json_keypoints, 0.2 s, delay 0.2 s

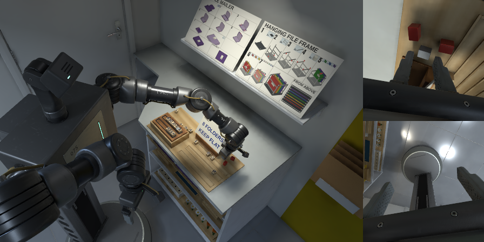R 371 -110 434, 0 0 -100, 0 -100 0, 110. L 587 462 48, -10 25 -96, -47 -87 -17, 34. Camera 597 -426 1223, -20 65 -73, 94 33 3
{"right": {"points": [370.6, -110.2, 553.8, 370.5, -45.2, 433.8, 370.6, -175.2, 433.8]}, "left": {"points": [598.9, 432.1, 164.0, 574.6, 438.1, 43.6, 599.7, 484.9, 52.9]}}

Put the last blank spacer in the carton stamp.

{"right": {"points": [370.9, -110.1, 553.8, 370.8, -45.0, 433.8, 370.9, -175.0, 433.7]}, "left": {"points": [597.2, 436.0, 149.1, 572.4, 441.9, 28.8, 597.7, 488.8, 38.0]}}
